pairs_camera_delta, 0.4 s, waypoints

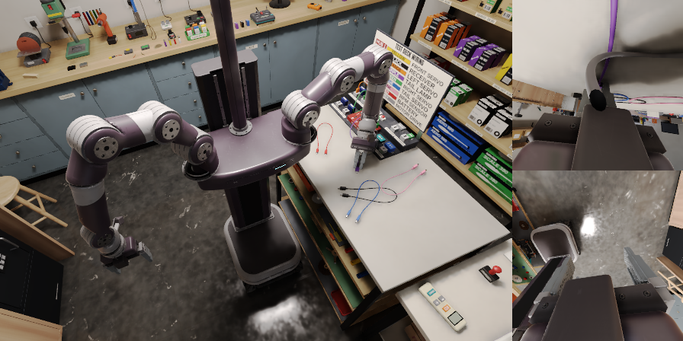R -404 306 897, 8 62 78, -93 33 -17, 94. L 452 -21 1206, -14 97 22, 95 20 -25, 15. Base. Camera 978, -8 -63 -78

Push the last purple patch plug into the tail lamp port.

L: position x=-1 y=-4 z=-6 rotation rx=+0.3 ry=-0.5 rz=-0.2 grip=-15 | base forward=+0 left=+0 turn_left=+0.0
